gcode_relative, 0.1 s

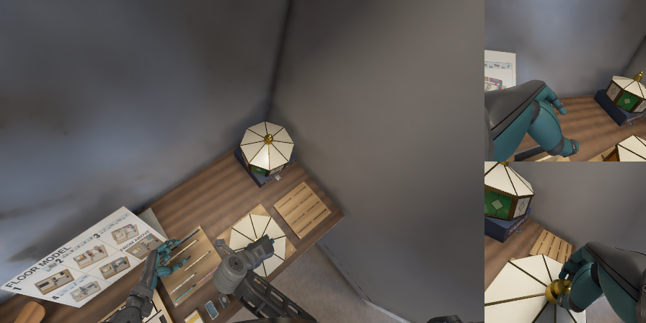R 188 -63 955, 1 -4 -100, 35 -94 4, 22, tips 10 28 124, 24 65 125, 6 64 124, -10 40 60. L 200 218 988, 27 -69 -67, -93 -36 0, 32, tips 15 -14 124, 15 -79 126, 6 -44 74, -10 -40 66. Base. Head -7 69. Camera 216 -6 1739, 36 -4 -93, -12 -99 0

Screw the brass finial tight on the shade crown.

T1 G91 G1 X0.5 Y-0.1 Z-0.7 A-0.2 B-0.1 C11.8 S36.7
T1 M100 (thumb) 1.7 -8.2 0.1
T1 M100 (index) -0.7 6.8 0.0
T1 M100 (middle) 0.0 8.4 0.6
T1 M100 (ring) 0.0 0.0 2.8
